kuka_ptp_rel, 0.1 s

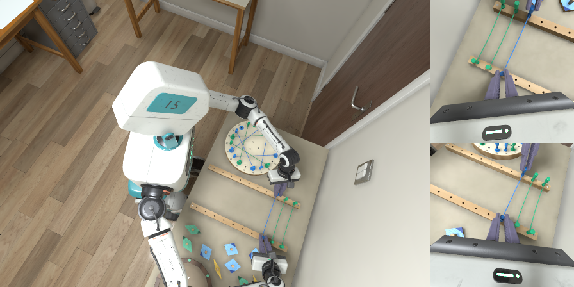R joints 84 63 -92 78 -54 74 98, 501 -288 54, 0 61 -79, 100 0 0, 12. L joints 76 5 -71 65 77 -78 -20, 562 -80 56, 10 -37 -92, -97 -26 0, 13. Torso joints 295. Base. Camera 235 -307 1184, 0 36 -93, 99 11 5

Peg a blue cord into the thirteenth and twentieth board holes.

R: PTP_REL {A1 1.46, A2 -0.20, A3 0.57, A4 0.49, A5 -0.14, A6 1.20, A7 1.77}
R: GRIP(0.0)
L: PTP_REL {A1 1.00, A2 1.01, A3 0.84, A4 1.61, A5 0.70, A6 -1.55, A7 0.71}
L: GRIP(0.0)
